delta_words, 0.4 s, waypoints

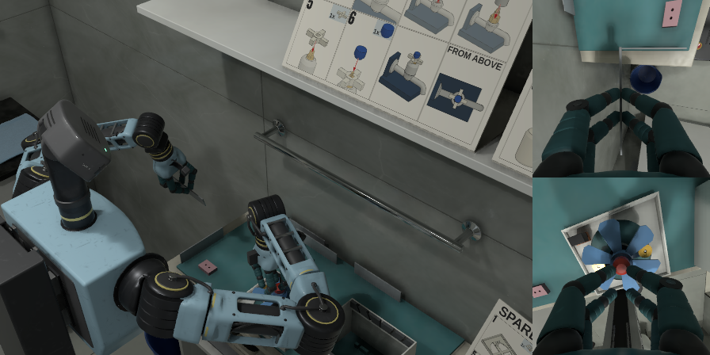R -42 1154 1116, 0 100 0, 45 0 -89, 13, tips 18 -14 131, 19 14 131, -19 14 131, -19 -14 131. L -272 1084 1420, 24 94 22, -69 33 -64, 0, tips 19 6 131, 19 -7 130, -19 -7 130, -19 6 130. Camera 1264, -3 60 80, 100 5 0

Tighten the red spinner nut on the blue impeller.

R right 16 down 1 near 10 ccw 61 open 1t500500500i500499501m500500500r500500500 L right 0t500489495i500521488m500524484r500476484
